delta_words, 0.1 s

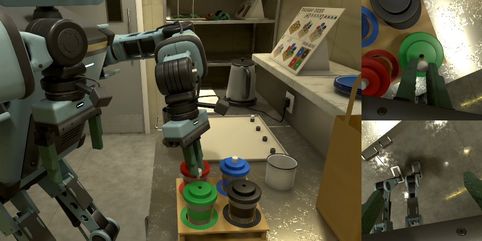R -194 262 440, 0 100 0, -32 0 -95, 110. L 30 342 525, 20 97 -14, -55 -1 -84, 14. Base. Camera 517, -1 40 92, 100 1 0

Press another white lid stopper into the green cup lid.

R right 0 L right 4 down 13 near 3 close 5
